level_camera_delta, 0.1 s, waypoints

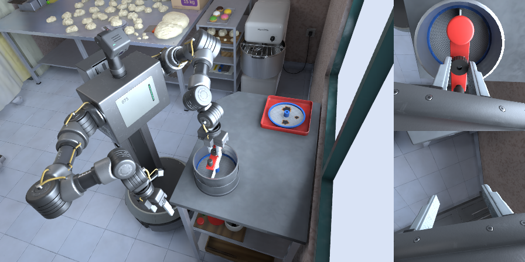R -241 942 453, 29 94 -15, 88 -33 -35, 75. L -25 871 669, 0 100 0, 86 0 -51, 28. Camera 1066, -8 74 67, 99 11 0

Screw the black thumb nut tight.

R500500500 L500500499500539500488
